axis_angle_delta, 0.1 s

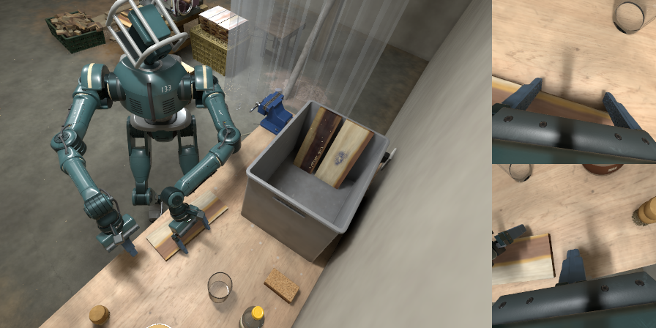R 692 -55 975, 33 31 -89, 66 -75 -1, 0. L 635 152 905, 35 35 -87, 70 -71 0, 110. Camera 1075 150 1926, -59 18 -78, 15 98 12

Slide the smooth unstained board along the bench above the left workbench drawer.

right position: 0.0 0.0 0.0; rotation: 0.75 -0.67 -0.04 0.1
left position: -0.2 -0.4 -0.2; rotation: -0.64 0.40 0.66 1.1
